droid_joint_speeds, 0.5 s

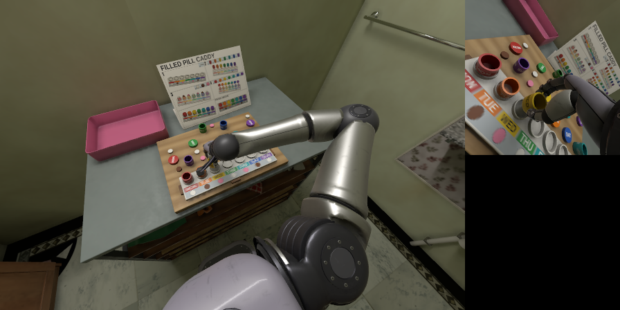R joints 109 60 64 135 53 66 -100, 437 -106 100, 0 1 -100, 100 9 0, 29, tips 13 16 105, 20 57 105, 5 57 105, -8 36 47. Torso joints 769. Base. Head -26 55. Camera 115 -34 591, 52 -25 -82, -44 -90 0

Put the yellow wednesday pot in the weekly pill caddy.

[-0.02, 0.00, -0.03, 0.00, -0.06, -0.01, 0.02, 0.82, 0.000, 0.000, 0.000, 0.000, 0.000, 0.000, 0.000, 0.000, 0.000, 0.000, 0.000, 0.000, 0.000, 0.000, 0.000, 0.000, 0.00, 0.00]
